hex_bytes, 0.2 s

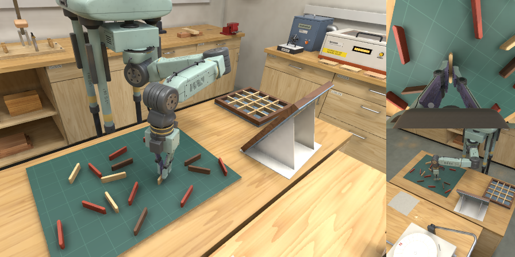R -70 506 534, 0 100 0, -93 0 36, 7. Base. Camera 548, 2 55 84, 100 -4 0

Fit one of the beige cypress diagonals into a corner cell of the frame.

7F480177E800800800FF3800800800
